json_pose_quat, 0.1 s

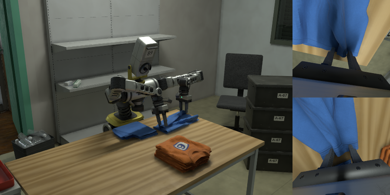R 373 -74 36, 32 -1 -95, 95 -1 32, 46. L 288 217 35, 4 0 -100, -100 1 -4, 39. Base. Camera 1625 -1318 778, -71 63 -30, 66 75 0
{"right": {"position": [0.373, -0.074, 0.036], "rotation": [0.117, 0.703, 0.692, 0.115], "gripper": 0.046}, "left": {"position": [0.288, 0.217, 0.035], "rotation": [0.012, -0.703, 0.711, -0.015], "gripper": 0.039}, "base": [0.000, 0.000, 0.000]}

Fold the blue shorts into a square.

{"right": {"position": [0.373, -0.074, 0.037], "rotation": [0.086, 0.707, 0.696, 0.089], "gripper": 0.050}, "left": {"position": [0.287, 0.216, 0.035], "rotation": [-0.001, -0.703, 0.712, -0.001], "gripper": 0.050}}
